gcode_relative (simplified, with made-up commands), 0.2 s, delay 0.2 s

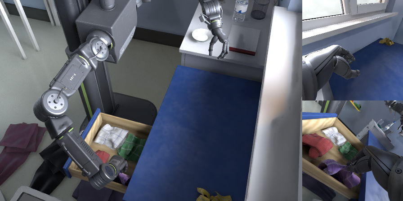R 264 -519 112, 0 9 -100, 0 100 9, 0, tips 12 32 106, 21 40 105, 4 43 106, -10 36 101, -24 40 92. L 531 27 334, -14 -56 -82, -95 31 -5, 29, tips 13 -18 105, 18 -60 105, 3 -60 105, -11 -60 102, -23 -62 92. Base. Camera 606 -992 1217, -23 60 -77, 95 32 -3

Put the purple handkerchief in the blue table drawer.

T1 G91 G1 X0.1 Y12.4 Z-12.6 A-0.4 B0.0 C0.0 S0.0
T2 G91 G1 X0.0 Y0.0 Z0.0 A0.0 B0.0 C0.0 S29.7
